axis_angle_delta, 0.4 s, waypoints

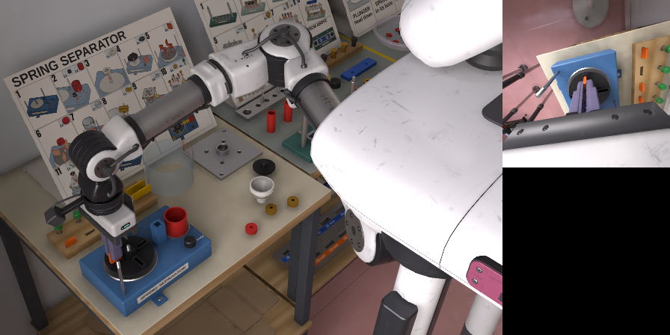R 651 213 96, 0 1 -100, 100 0 0, 4. Base. Camera -70 582 989, 53 -53 -67, -70 -71 0

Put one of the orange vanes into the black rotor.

position: 0.1 0.0 -0.8; rotation: -0.45 -0.89 0.08 0.1; gripper: 0.4
base: 0.0 0.0 0.0
